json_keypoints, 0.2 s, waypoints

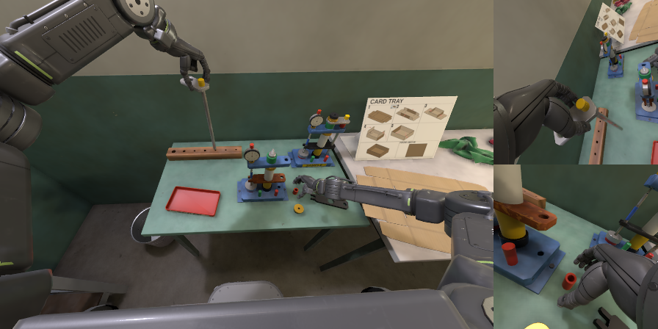R 514 -256 36, 2 35 -93, 100 -2 2, 64, tips 13 1 105, 18 77 106, 3 78 105, -11 79 102, -23 80 90. L 624 111 471, -1 0 -100, -70 72 0, 35, tips 15 -15 105, 19 -63 105, 4 -62 105, -8 -36 47, -18 -35 43. Base. Head -3 50. Camera 132 -5 687, 64 -3 -77, -5 -100 0
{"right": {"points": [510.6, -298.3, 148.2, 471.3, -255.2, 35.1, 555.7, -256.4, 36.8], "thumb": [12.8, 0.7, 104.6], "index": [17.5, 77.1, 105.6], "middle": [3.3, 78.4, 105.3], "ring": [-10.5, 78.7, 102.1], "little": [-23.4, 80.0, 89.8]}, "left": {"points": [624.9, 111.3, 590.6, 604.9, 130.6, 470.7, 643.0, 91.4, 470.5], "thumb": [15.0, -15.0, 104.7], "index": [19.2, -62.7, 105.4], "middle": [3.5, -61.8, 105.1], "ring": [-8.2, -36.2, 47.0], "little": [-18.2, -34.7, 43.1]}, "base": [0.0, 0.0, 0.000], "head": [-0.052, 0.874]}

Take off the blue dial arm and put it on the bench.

{"right": {"points": [510.6, -298.2, 194.0, 474.1, -255.0, 81.1, 552.8, -256.2, 82.6], "thumb": [12.8, 4.7, 104.5], "index": [17.5, 75.3, 105.6], "middle": [3.2, 76.5, 105.3], "ring": [-10.5, 75.0, 102.1], "little": [-23.4, 77.6, 90.5]}, "left": {"points": [624.3, 111.3, 592.2, 609.5, 125.3, 472.3, 637.3, 96.8, 472.1], "thumb": [16.0, -53.0, 89.7], "index": [17.8, -42.4, 99.7], "middle": [3.9, -43.1, 98.1], "ring": [-8.3, -35.6, 46.6], "little": [-17.9, -34.7, 43.1]}, "base": [0.0, -0.1, 0.000], "head": [-0.051, 0.874]}
